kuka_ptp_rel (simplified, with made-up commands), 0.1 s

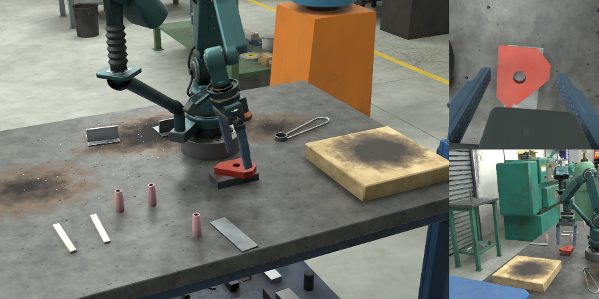R joints 51 7 132 18 43 -109, 122 -133 865, 15 15 -98, 71 -71 0, 80. Camera 553 -1313 1466, -33 84 -42, 93 36 -2

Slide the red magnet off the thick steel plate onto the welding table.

PTP_REL {A1 -0.23, A2 1.07, A3 0.36, A4 0.59, A5 -1.40, A6 -0.50}
